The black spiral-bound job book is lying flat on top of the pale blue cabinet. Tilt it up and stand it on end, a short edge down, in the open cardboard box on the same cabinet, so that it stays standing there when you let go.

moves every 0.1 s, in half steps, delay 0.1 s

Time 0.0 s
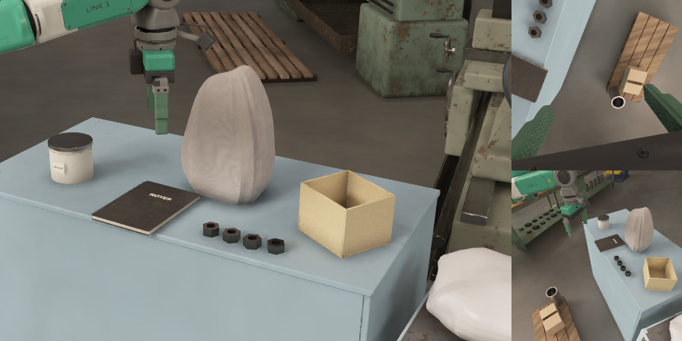C523 R460619583500600500522500402110e390574535

hold
R495512508503504498500
R488532519510508497500
R479560531519516496500
R473584544525522494500e482558462
R468596552528526492500e473568455
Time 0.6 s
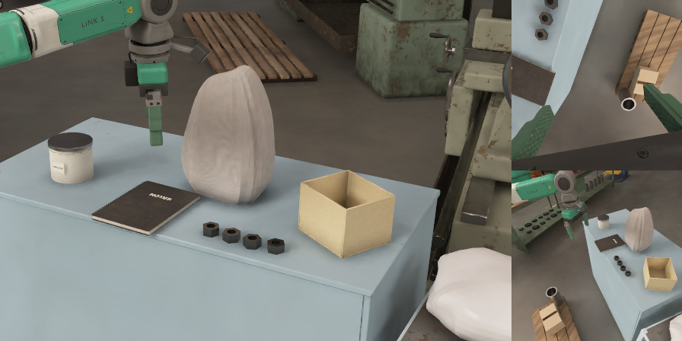C523 R457628589503599510513509401110e388581530

R468600555530526491500e472576458
R469596554532526490500e469582460
R469596554532528490500e467584464
R470594555530528491500
R470594555530528491500
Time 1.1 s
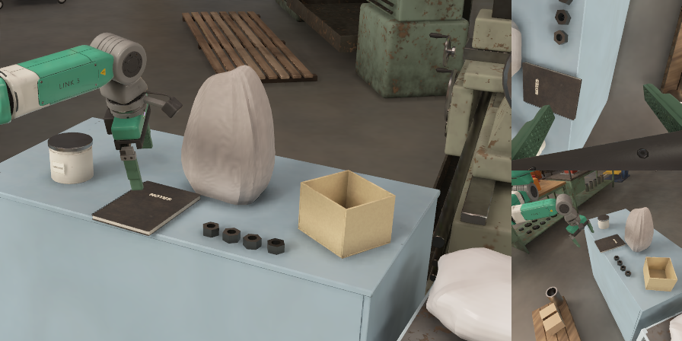C523 R451650600514595529494530405110e382595522

R473594556532526490500e463592481
R472590554532526490500e461590486
R473588556530526491500
R472588559530528491500
R473586560532528490500
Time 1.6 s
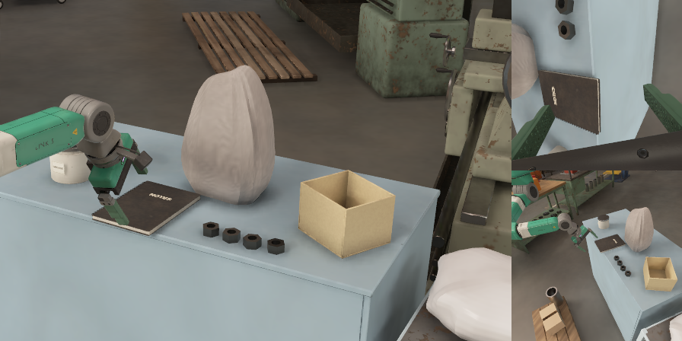C523 R444673615530583548476555420110e373622519

R473584560532528490500
R474582562530528491500
R474580565530528491500
R475578567529528490500
R475576567529528490500
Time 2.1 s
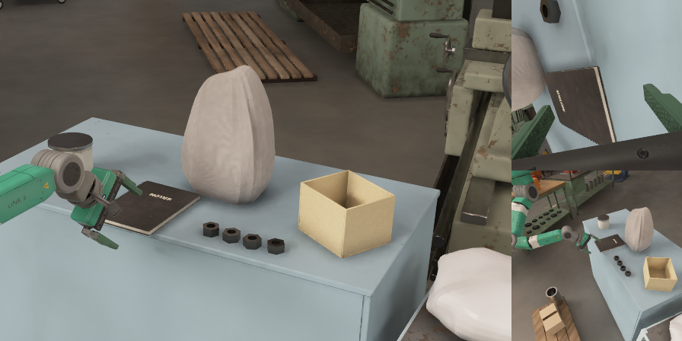C523 R437693630547566558465575443110e356653527

R477566563525524492500
R481554554522520494500
R489534537514514496500
hold
R500504504502502499500
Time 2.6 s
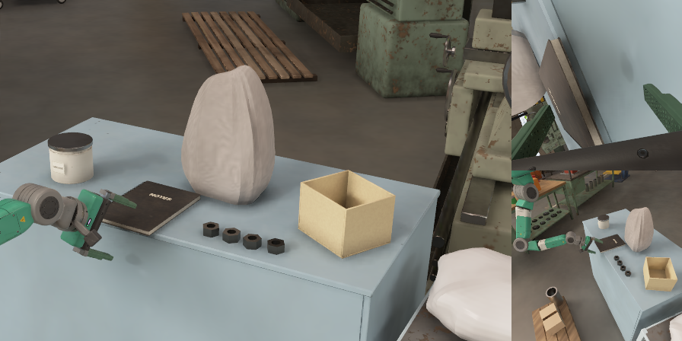C523 R433703641558555560461584461110e341671541

hold
hold
R504512511
R510524520
R508530521
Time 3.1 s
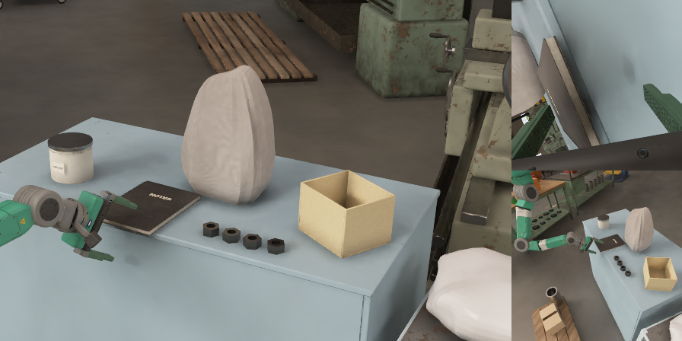C523 R434705642558555560462584461110e341671542

R502524508
R496516493
R491512482
R485512472
R481512465
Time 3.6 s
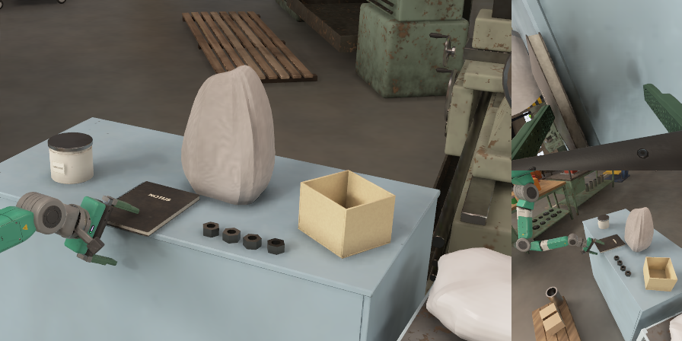C523 R434708642559553561463585462110e340672542

R481512465e491482470
R484508470e494482475
R491498482500502500500e493490485
R498484492504502495494e488498496
R499474503512502486500
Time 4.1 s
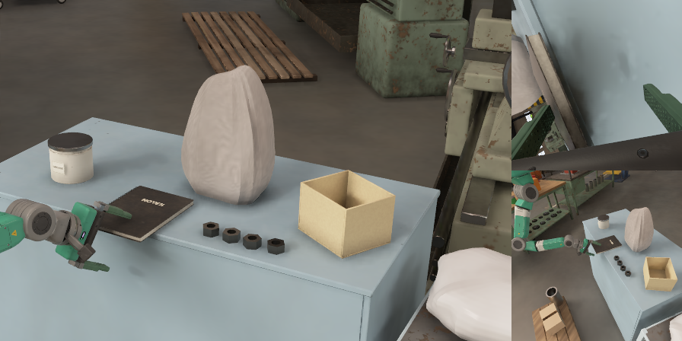C523 R432707637561551561464586464104e337669538

R501472506522502478486
R497478507526504473500
R493478504527504472485
R490478503527504472500
R487482498527504472471
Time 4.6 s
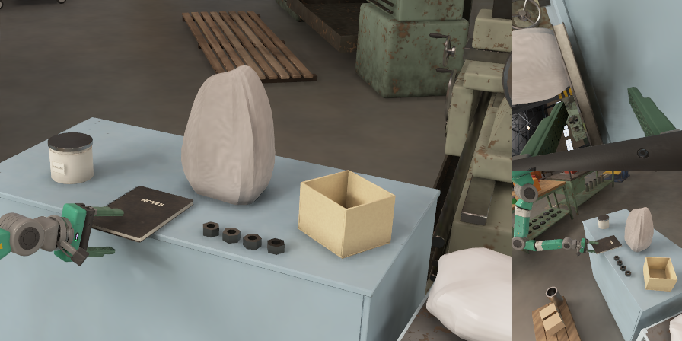C523 R431701638569527567481596481074e329672540

R486482497527504472500
R485484498526504473500
R489490497517502482500
R495496499
hold
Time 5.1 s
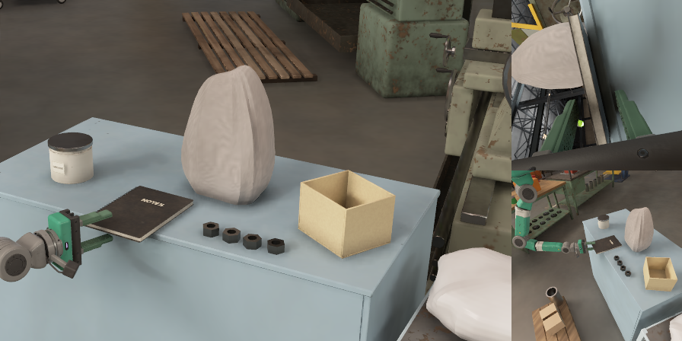C523 R428698637574501568499600500045e320675545

R502500499502500499500
R500500500
hold
hold
R508500509498502501488
R516500516498504501460
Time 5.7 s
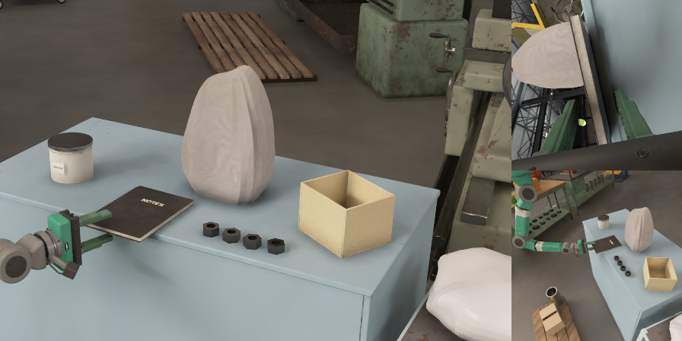C523 R428698637574500568500600500045e320675545

R514500515500502500460
R507500508500502500475
R502500499500500500500
hold
hold
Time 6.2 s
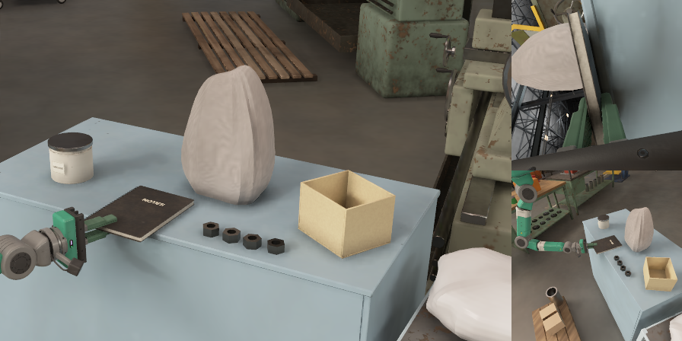C523 R430697640575500566500600500013e321677548

hold
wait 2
R496492493497500502500
R495480484492500502500
R494460471485500507500
R502442464479498508500
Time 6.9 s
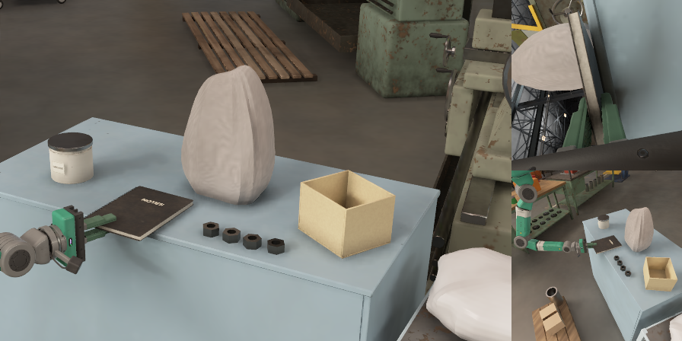C523 R430696638575504566498600496013e320674544

R517424459472496512500
R535414460469496511500
R552410466467496511500e593444437
R561414473467496511500e615438447
R572418480466496513500e636426458
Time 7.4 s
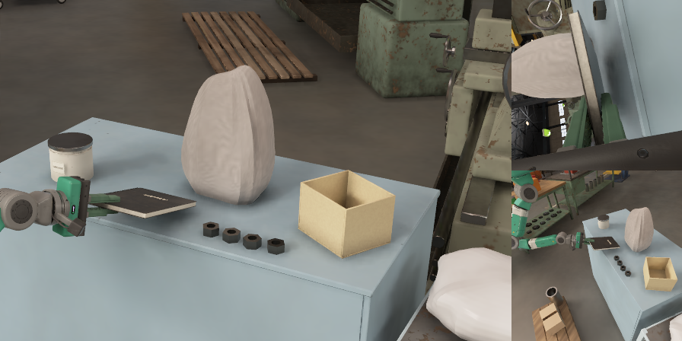C523 R436678629571531564486594469013e337661529

R579422483466498513500e645412469
R586424488465498512500e649396480
R590426490467498511500e643382493
R591428492465496512500e635372507
R592430494465496512500e623368522
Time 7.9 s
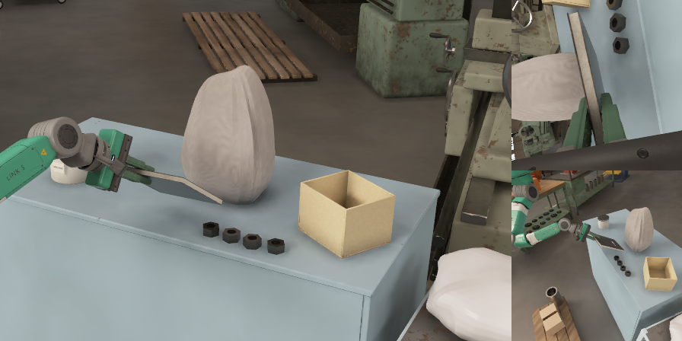C523 R453662626564556553477580444013e367641524

R590432495467498511500e610370539
R588432496467498511500
R588434496465498512500
R588436496465498512500
R584438496465498512500
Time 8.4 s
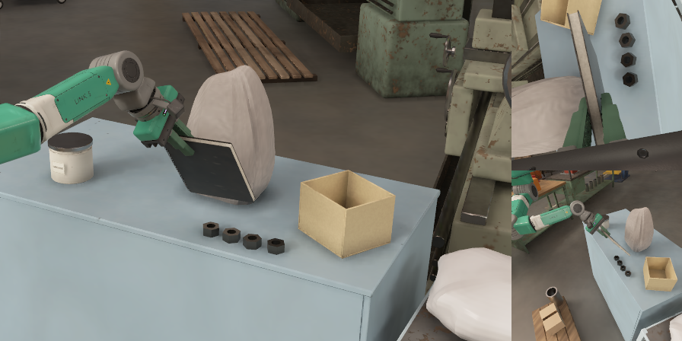C523 R475646624554577535471556422013e393610534

R581440495463498513500
R577440496463498513500e555418602
R576440494463498513500e550424614
R570442493462498511500e540434621
R568446492462498511500e536448633
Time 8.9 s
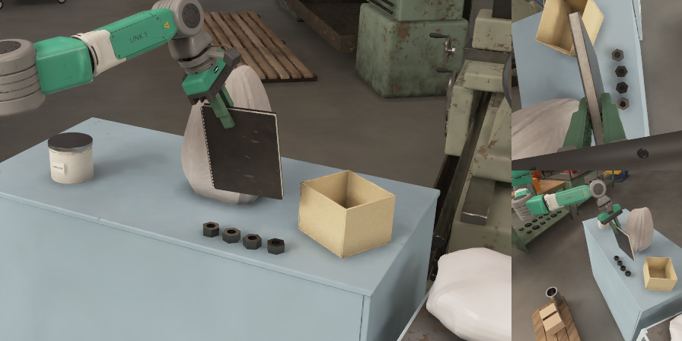C523 R495631623541591507467522408013e409587563

R554454493468498510500e525460623
R540464492476498507500
R521480492
hold
hold
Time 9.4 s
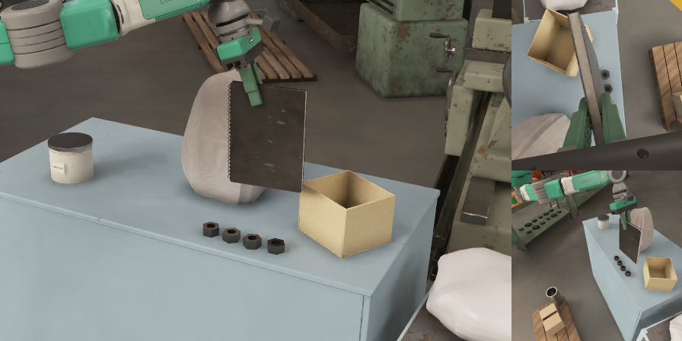C523 R505622623534593490468502405013e412581583

R502502496497500499500
hold
R502500499498500501500
hold
hold
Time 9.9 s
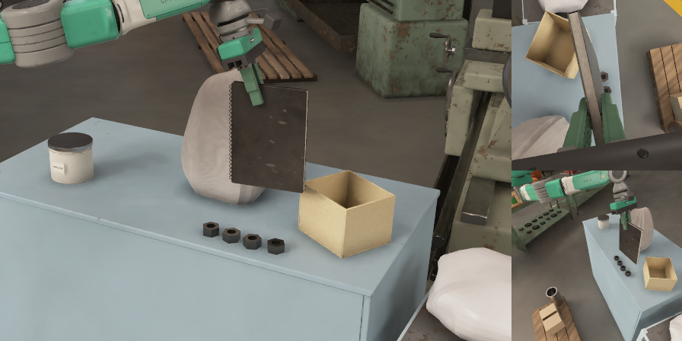C523 R505623622534593489468500405013e412581584

hold
B504500500
B514500501
B529500502
B544500503
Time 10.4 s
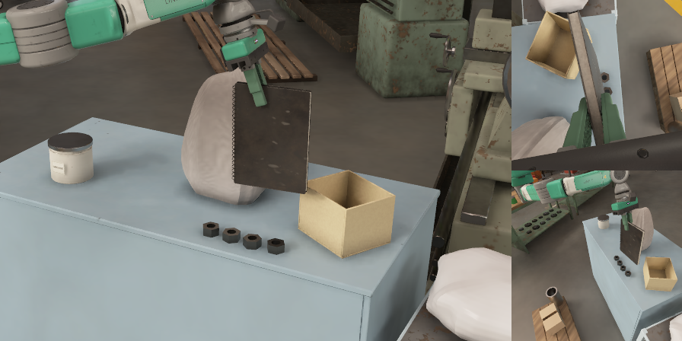C523 R510623624534593489468500405013e418581585

B555499503
B560499503
B561499504
B558499504
B550499503
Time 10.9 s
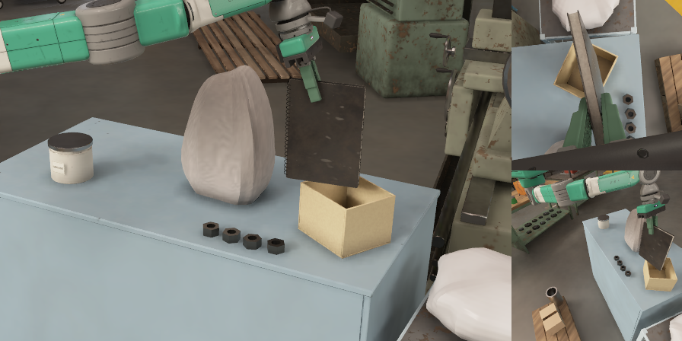C523 R539623632534593489470500405013e447581592

B537500502
B523500501
hold
hold
hold
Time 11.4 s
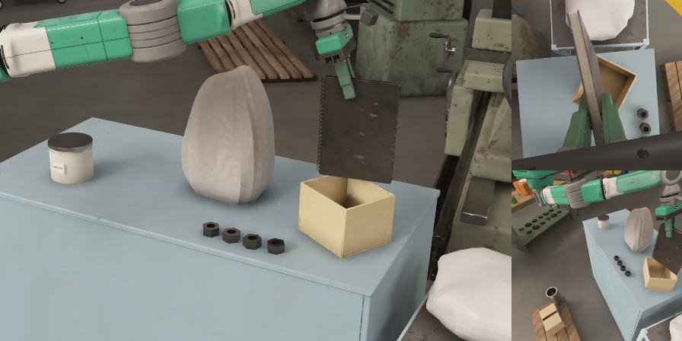C523 R549623635534593490470500405013e457581595

hold
hold
hold
R496508500
R491522501503500501500
R493540500
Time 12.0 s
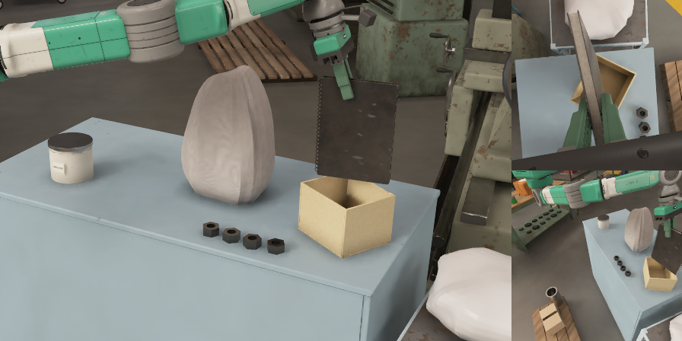C523 R549624635534593490470500405013e457582593

R497554499501500502500
R500572500
R500586500
R500592500e503542489
R500584500e504538495
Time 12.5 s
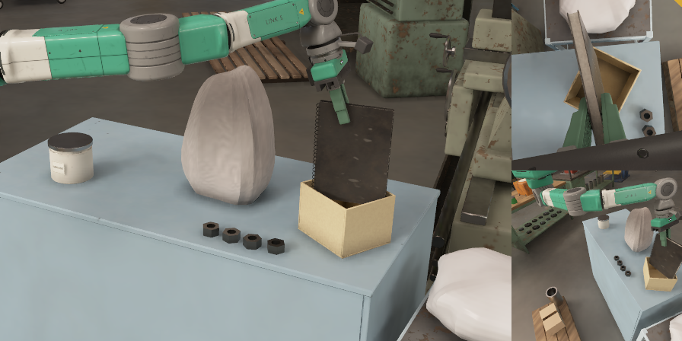C523 R548640635533594490470501405013e458592591

R500568500e503530498
R498554501e501528497
R501532502e499516498
R500522500e502514499
Re501504497
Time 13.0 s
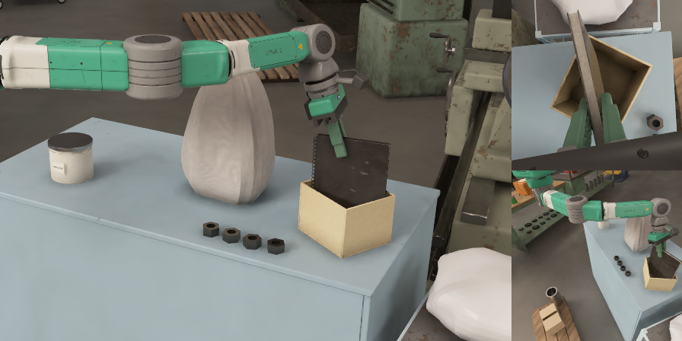C523 R548655635533594490470501405013e458598590

hold
hold
hold
R500504500500500500531
hold
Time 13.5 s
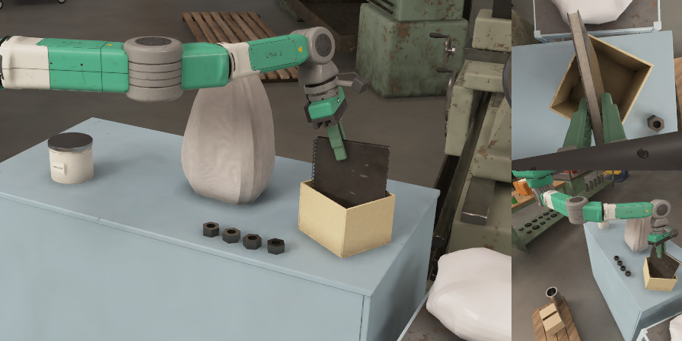C523 R548655635533594490470501405020e458598590

hold
hold
R498486501500500500526
R496464500
R492440502
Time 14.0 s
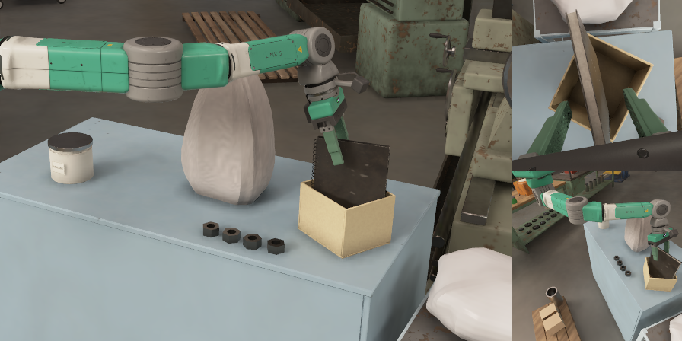C523 R548653636533594490470501405070e458597590

R489426502e494458490
R487420506e493454492
R488418503e496456498
R487416506e496458500
R489420504e495460503
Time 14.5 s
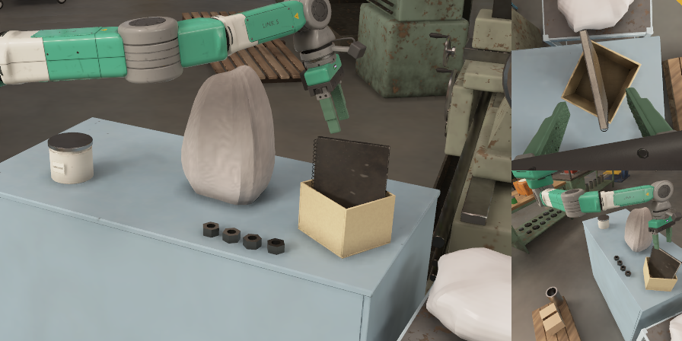C523 R545634636534594490470501405070e457587588

R490436503e493464504
R494464501e497480502
hold
R500500500
hold
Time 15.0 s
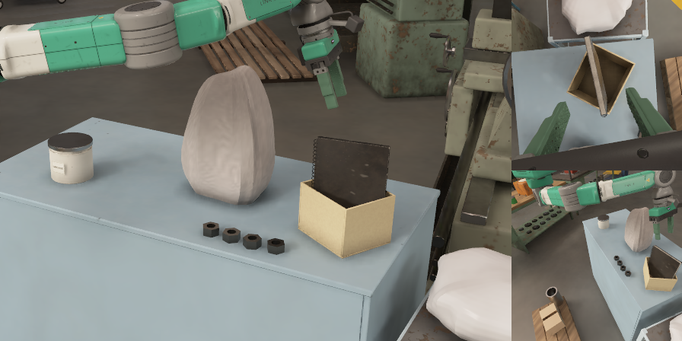C523 R543626637533594490470501405070e457582589

hold
hold
hold
hold
hold
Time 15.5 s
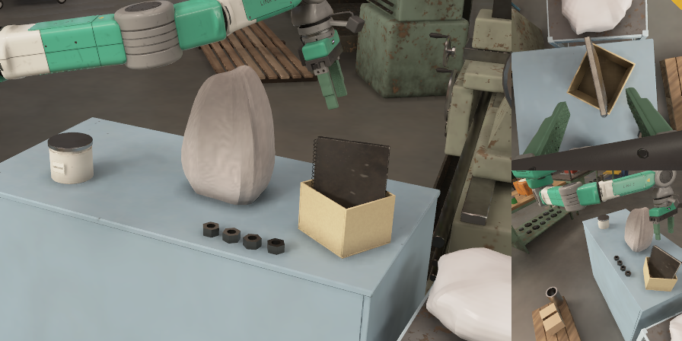C523 R544626637533594490470501405070e457582589

hold
hold
hold
hold
hold
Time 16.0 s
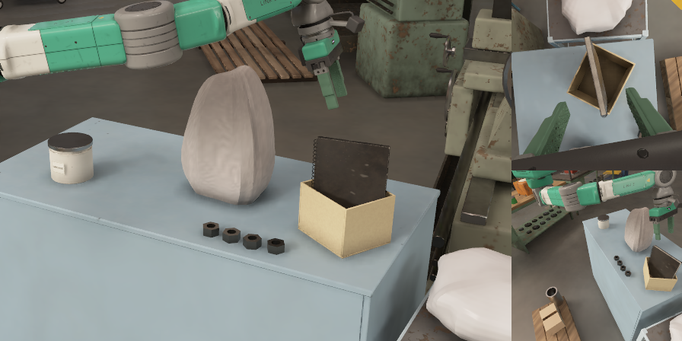C523 R544626637533594490470501405070e457582589

done
